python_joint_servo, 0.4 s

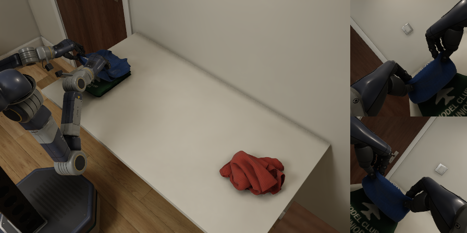R joints 68 20 -93 122 -1 -47 22, 503 -72 938, 58 20 -79, 74 26 62, 2, tips 16 36 126, 20 54 126, 6 53 127, -13 47 122, -28 49 109. L joints 58 27 -95 121 -15 -54 42, 499 54 938, 59 -16 -79, -76 21 -61, 2, tips 15 -35 126, 22 -53 126, 4 -53 126, -13 -48 122, -28 -49 110. Torso joints 534. Base. Camera -150 -1008 1897, 50 39 -77, 62 -79 0
right.servo_j([1.187, 0.357, -1.621, 2.121, -0.010, -0.812, 0.376])
right.gripper.move(0.002)
right.move_thumb(0.016, 0.036, 0.126)
right.move_index(0.020, 0.054, 0.126)
right.move_middle(0.006, 0.053, 0.127)
right.move_ring(-0.013, 0.047, 0.122)
right.move_little(-0.028, 0.049, 0.109)
left.servo_j([1.007, 0.476, -1.655, 2.116, -0.265, -0.942, 0.731])
left.gripper.move(0.002)
left.move_thumb(0.015, -0.035, 0.126)
left.move_index(0.022, -0.053, 0.126)
left.move_middle(0.004, -0.053, 0.126)
left.move_ring(-0.013, -0.048, 0.122)
left.move_little(-0.028, -0.049, 0.110)
torso.move(0.534)
base.move(0.000, 0.000, 0.000)

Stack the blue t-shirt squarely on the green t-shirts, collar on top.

right.servo_j([1.506, 0.363, -1.979, 2.140, -0.100, -0.726, 0.437])
right.gripper.move(0.000)
right.move_thumb(0.020, 0.077, 0.105)
right.move_index(0.019, 0.031, 0.116)
right.move_middle(0.005, 0.039, 0.119)
right.move_ring(-0.013, 0.047, 0.121)
right.move_little(-0.028, 0.048, 0.109)
left.servo_j([1.229, 0.440, -1.923, 2.133, -0.385, -0.884, 0.792])
left.gripper.move(0.000)
left.move_thumb(0.020, -0.076, 0.106)
left.move_index(0.018, -0.028, 0.115)
left.move_middle(0.005, -0.041, 0.120)
left.move_ring(-0.013, -0.047, 0.121)
